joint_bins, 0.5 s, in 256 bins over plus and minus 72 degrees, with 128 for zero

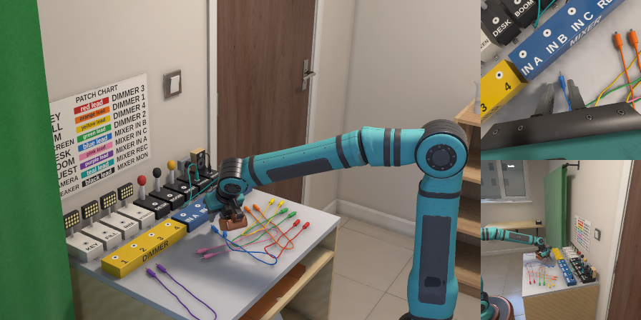R joints -40 -1 113 -29 49 -118, 609 349 62, 51 -5 -86, -10 -99 0, 26. Camera -710 1126 949, 76 -50 -41, -54 -84 2

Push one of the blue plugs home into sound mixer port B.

128 128 130 125 126 131 61
